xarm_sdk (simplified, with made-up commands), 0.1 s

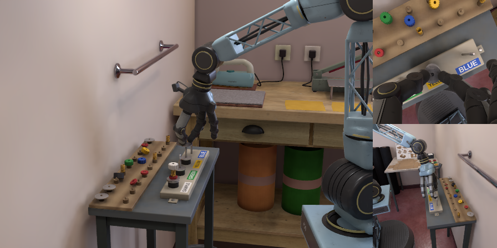R 516 -267 98, 22 -19 -96, -64 -77 0, 14, tips 0 -21 176, 30 100 174, 0 15 178, -30 100 174. Camera 495 1294 607, 2 -96 -28, -100 -2 0
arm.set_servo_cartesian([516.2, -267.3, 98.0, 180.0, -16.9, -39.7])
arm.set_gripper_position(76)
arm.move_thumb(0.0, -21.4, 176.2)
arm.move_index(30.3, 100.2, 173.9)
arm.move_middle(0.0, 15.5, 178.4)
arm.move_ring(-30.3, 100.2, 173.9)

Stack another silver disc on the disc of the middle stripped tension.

arm.set_servo_cartesian([516.3, -267.3, 92.9, 180.0, -16.9, -39.7])
arm.set_gripper_position(0)
arm.move_thumb(0.0, -15.8, 174.2)
arm.move_index(30.3, 100.1, 174.0)
arm.move_middle(0.0, 6.9, 174.7)
arm.move_ring(-30.3, 100.1, 173.9)
